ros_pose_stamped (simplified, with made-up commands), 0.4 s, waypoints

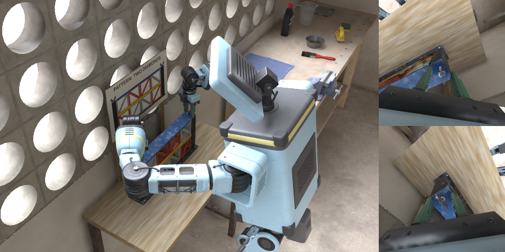R 498 -213 226, 0 0 -100, -92 39 0, 43. L 500 217 225, 0 0 -100, 65 76 0, 45. Base. Camera -373 1205 1453, 41 -67 -62, -85 -53 1
right_pose: {position: {x: 0.4977, y: -0.2127, z: 0.2258}, orientation: {x: 0.554, y: -0.832, z: 0.000, w: 0.001}}
right_gripper: {position: 0.0433}
left_pose: {position: {x: 0.5001, y: 0.2169, z: 0.2248}, orientation: {x: -0.349, y: -0.937, z: -0.002, w: 0.001}}
left_gripper: {position: 0.0447}
base: {forward: 0.0000, left: 0.0000, turn_left: 0.000}

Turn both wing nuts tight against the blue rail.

right_pose: {position: {x: 0.4977, y: -0.2126, z: 0.2258}, orientation: {x: 0.566, y: -0.825, z: 0.000, w: 0.001}}
right_gripper: {position: 0.0508}
left_pose: {position: {x: 0.5002, y: 0.2169, z: 0.2249}, orientation: {x: -0.332, y: -0.943, z: -0.002, w: 0.001}}
left_gripper: {position: 0.0508}
base: {forward: 0.0001, left: -0.0002, turn_left: 0.000}
